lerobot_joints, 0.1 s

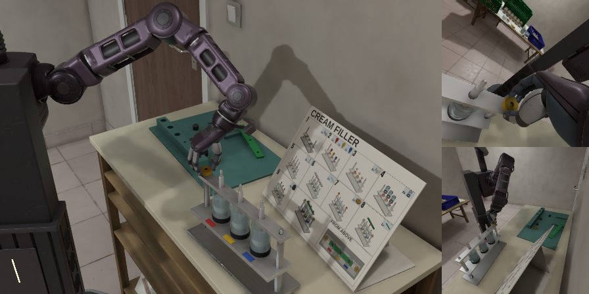R joints -6 123 -122 83 8 77 -47, -116 -515 200, 0 0 -100, -25 97 0, 22, tips 13 22 105, 20 57 106, 5 56 105, -8 36 47, -18 35 42. Torso joints 707. Base. Camera -1102 -491 862, 85 -5 -52, -7 -100 -1
{"j1.pos": -6.4, "j2.pos": 122.8, "j3.pos": -121.6, "j4.pos": 83.3, "j5.pos": 8.4, "j6.pos": 76.6, "j7.pos": -46.8, "grip.pos": 27, "thumb_x.pos": 13.0, "thumb_y.pos": 21.8, "thumb_z.pos": 104.5, "index_x.pos": 20.3, "index_y.pos": 56.9, "index_z.pos": 105.7, "middle_x.pos": 4.9, "middle_y.pos": 55.7, "middle_z.pos": 104.7, "ring_x.pos": -8.4, "ring_y.pos": 35.9, "ring_z.pos": 47.1, "little_x.pos": -18.3, "little_y.pos": 35.4, "little_z.pos": 42.4, "t1.pos": 706.6, "forward.pos": 0.0, "left.pos": 0.0, "turn_left.pos": 0.0}

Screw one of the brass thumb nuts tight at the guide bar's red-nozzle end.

{"j1.pos": -6.3, "j2.pos": 122.9, "j3.pos": -121.6, "j4.pos": 83.4, "j5.pos": 8.7, "j6.pos": 76.4, "j7.pos": -46.6, "grip.pos": 34, "thumb_x.pos": 13.0, "thumb_y.pos": 17.8, "thumb_z.pos": 104.5, "index_x.pos": 20.3, "index_y.pos": 60.9, "index_z.pos": 105.7, "middle_x.pos": 4.9, "middle_y.pos": 59.7, "middle_z.pos": 104.7, "ring_x.pos": -8.6, "ring_y.pos": 35.4, "ring_z.pos": 47.0, "little_x.pos": -18.0, "little_y.pos": 35.4, "little_z.pos": 42.3, "t1.pos": 706.5, "forward.pos": 0.0, "left.pos": 0.0, "turn_left.pos": 0.0}
